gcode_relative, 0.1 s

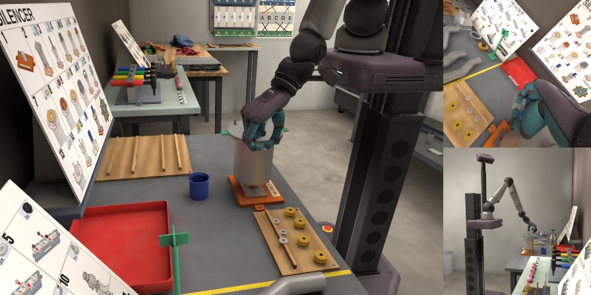R 422 298 175, 0 0 -100, 93 37 0, 4, tips 18 33 107, 19 57 107, 6 45 62, -10 43 56, -22 41 51. Base. Camera 601 894 469, -14 -90 -42, -99 14 2

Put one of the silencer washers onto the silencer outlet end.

G91 G1 X3.8 Y-18.0 Z13.5 A0.0 B0.0 C0.0 S0.6
